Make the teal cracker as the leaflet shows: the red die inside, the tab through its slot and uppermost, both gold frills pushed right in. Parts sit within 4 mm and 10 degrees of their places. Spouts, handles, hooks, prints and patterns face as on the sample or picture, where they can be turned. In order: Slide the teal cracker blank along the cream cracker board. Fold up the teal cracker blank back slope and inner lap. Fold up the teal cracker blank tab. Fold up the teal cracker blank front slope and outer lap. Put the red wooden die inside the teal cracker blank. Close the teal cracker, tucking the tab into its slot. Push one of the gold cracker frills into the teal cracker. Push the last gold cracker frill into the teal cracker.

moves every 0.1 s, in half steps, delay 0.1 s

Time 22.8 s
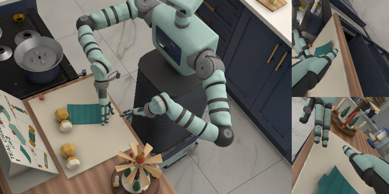C553 R491852488500600500510500401024t547587562i522618585m504629585e463811580 L529851469497596472586488450024t547413563i523379581m504374590e616824445

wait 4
L500496504
hold
L499498503
hold
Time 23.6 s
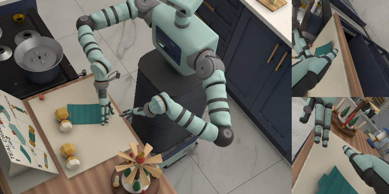C553 R491852488500600500510500401024t547587562i522618585m504629585e463811580 L529851469497596472586488450024t547413563i523379581m504374590e615824445

hold
Rt503498500 L502496504
Rt519482508i499501498m500497502
Rt524454522i498497502m500492505
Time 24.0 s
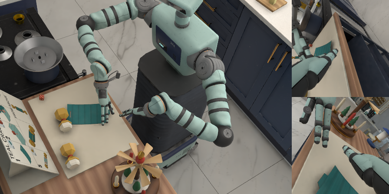C553 R491852488500600500510500401026t551584564i522618585m504629586e463811580 L529851470497596472586488450024t547413563i523379581m504374590e615824445

Rt508426532i496494504m500489504
Rt471410527i497496502m500486503
Rt445419509i498498500
Rt452450498i500501498m500493500
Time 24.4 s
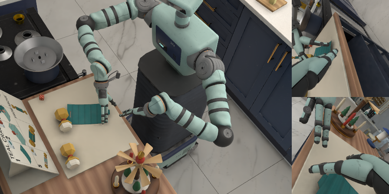C553 R491852488500600500510500401081t543495599i518611592m504613591e463811580 L529851470497596472586488450024t547413563i523379581m504374590e615824445

Rt470473490i500502497
Ri500502497m500499500
Ri500502497
Rt498498498i500502497
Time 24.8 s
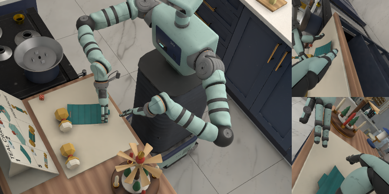C553 R491852488500600500510500401081t514469590i518610592m504611591e463811580 L529851470497596472586488450024t547413563i523379581m504374590e615824445

Rt498500499i500502496
Rt497500499
Rt500500499
Rt501501501i500495503m500499501
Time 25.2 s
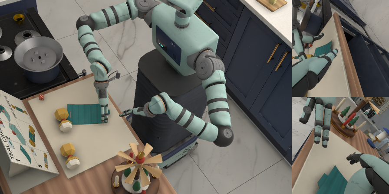C553 R491852488500600500510500401081t511469589i518611589m504611591e463811580 L529851470497596472586488450024t547413563i523379581m504374590e615824445

R502502504t501503503i500497502m500499500
R502512504t500508505i500492505m500496501
R501520502t500502502i500497502m500497503
R499526503t500505503i500495503m500498501
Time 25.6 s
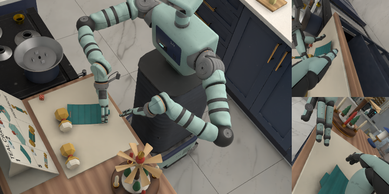C553 R491855488500600500510500401081t512474593i518605593m504608592e463813580 L529851470497596472586488450024t547413563i523379581m504374590e615824445

R500526504t500496497i500502499m500501500
R502520504t500500501i500500501m500499500
R502512504t500510506i500492504m500495503
Rt500500501i501500500m500498502
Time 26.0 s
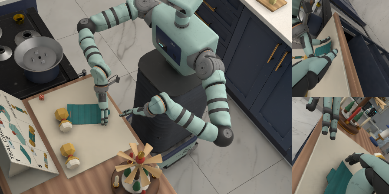C553 R491860488500600500510500401081t512474594i517604595m504607593e463816580 L529851470497596472586488450024t547413563i523379581m504374590e615824445

Rt500497498i500502499m500500501
Rt500495497
Ri500501500m500500501
Rt500504503i500494504m500495504
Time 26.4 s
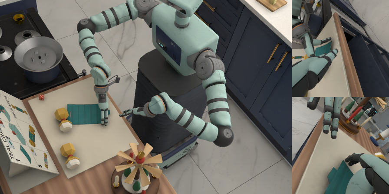C553 R491860488500600500510500401081t513473593i518606594m504606595e463816581 L529851470497596472586488450024t547413563i523379581m504374590e615824445

R501498502
Rt500504503i500494504m500495504
Rt500503502m500496503
hold
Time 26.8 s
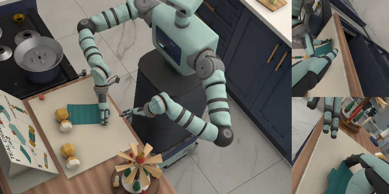C553 R491860488500600500510500401081t512477596i518599598m504601599e463816580 L529851470497596472586488450024t547413563i523379581m504374590e615824445

Rt500502501
Rt500499499i500498501m500497500
Rt500501501i500496502m500497501
hold
R504496505500502500500t500504502m500496502
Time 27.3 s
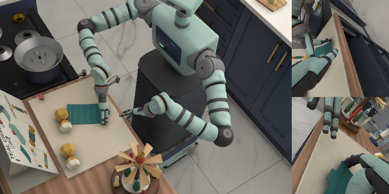C553 R491860488500600500510500401081t512478597i518597599m504600599e463816581 L529851470497596472586488450024t547413563i523379581m504374590e615824445

R506492504500504500500t501504502m500495502
R512490503500508500500m500497501
R519492503500512500500t501500500i500502499m500501500
R519494503500516500500t500499500i500503499m500502499
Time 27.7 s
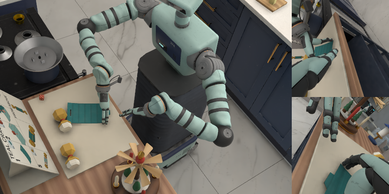C553 R493859488500600500504500400081t513481599i518596600m503597601e464816580 L529851470497596472586488450024t547413563i523379581m504374590e615824445

R518494501500520500500
R513496501500524500500
R507496497500528500500
R500496496500532500500
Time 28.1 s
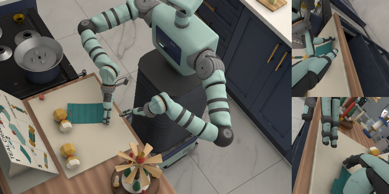C553 R496859487501600500486500401081t513480599i518598599m503598600e465815577 L529851470497596472586488450024t547413563i523379581m504374590e615824445

R492498492498534501500
R494498496498520501500
R498496501500506500500
hold
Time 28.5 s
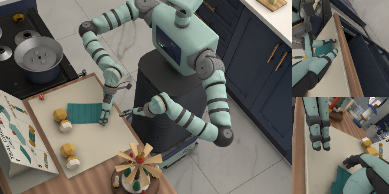C553 R495859486500600500470500405081t513480599i518598599m503598600e466815574 L529851469497596472586488450024t547413563i523379581m504374590e615824445

hold
Li500501501m500495494
Lt511510505i499505506m500499498
Lt519532520i497514514m500511508
Lt509558534i496522518m500526515
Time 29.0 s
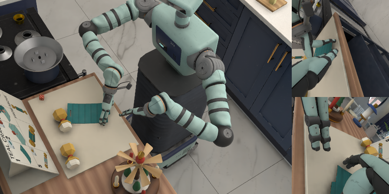C553 R495859486500600500470500405081t513480599i518598599m503598600e466815574 L529851470497596472586488450027t551417565i522382584m504373589e615824445

Lt478576538i496522516m500531515
Lt451573525i498516510m500526508
Lt458547510i499512506
Lt471525499
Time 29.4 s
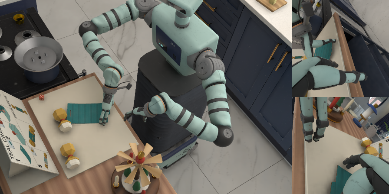C553 R495859486500600500470500405081t513480599i518598599m503598600e466815574 L529851470497596472586488450076t533494606i518405602m504406605e615824445

Lt488510497
R501494502t500506502i500494503m500497502 L499496503500498500500t493497500i500505502m500505500
R501484502t500511505i500489506m500491505 L493498503501492502500t497489500i500510501m500510500
R497470503t500512506i500487506m500488505 L486498504503482501500t499485501i500512501m500512500
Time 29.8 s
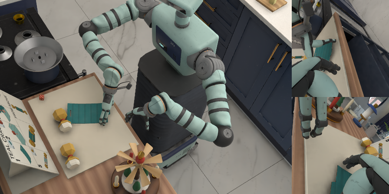C553 R495858486500600500470500405081t513482599i518596601m503597601e466814574 L528851470497596472587489452081t513507604i518412605m504412605e614824445

R484458509500502500500i500487504m500488504 L478498505504470500500t500487500i500511500m500512500
R464458514500506500500t500508502i500489501m500489501 L468500507507460501500t500488500i500510500m500512500
R437472521500518500500t500510501i500490500m500489500 L458502510511450504500t500488500i500511500m500512500
R417490526500528500500t500507500i500490500m500488500 L451502508512442503500t500487500i500511500m500512500
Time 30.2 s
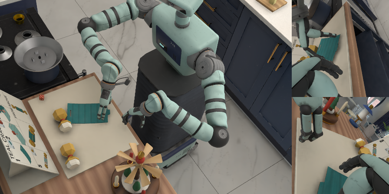C553 R489851487500600500466500406074t513494605i518580606m504583605e463809578 L523852470503597477596491475051t513491605i518427606m504427605e606825444

R410496529500530500500i500488500m500488500 L449500507512438503500t500489500i500511500m500512500e431514507
R407496528500532500500t500507500i500488500m500488500 L449500509511436506500t500497500i500511500m500511500
R407496528500532500500t500512500i500489500m500488500 L452500510509436509500t500497500i500506500m500505500
R410498529501530502500t500512500i500488500m500488500 L453500508507436510500t500501500i500502500m499500500
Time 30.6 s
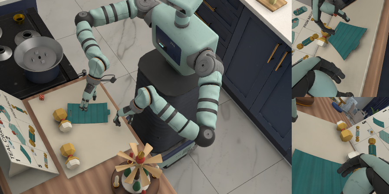C553 R468850493501600500445500417053t513502605i518566605m504569605e460808586 L511853472508599489597495522027t513480605i518440606m504441605e591826446

R418498527501528502500t500511500i500495500m500490500 L453502508507436512500t500494499i500503499m500501499
R429498523501524502500t500511500i500495500m500495500 L456502509507440512500t500498500i500502500m500502500
R446502517499518503500t500510500m500497500 L462500508504450509500t500496499i500504499
R462506512498510501500t500502499i500495499 L470498507503460507500t500501500i500500501m500500501
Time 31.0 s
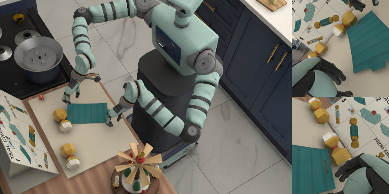C553 R451851498500600500429500429030t513516605i518558606m504558605e459807590 L501854474504600497577499563022t513477604i518443605m504442605e577826449

R480512509t500500499i500499500 L481498506503472507500i500499500m500501500
R495516504501500502500t500501500 L491498504502482505500i500499500
Rt500506499i500498499m500498499
Rt501511498i500494498m500497499 L501496502500498500500
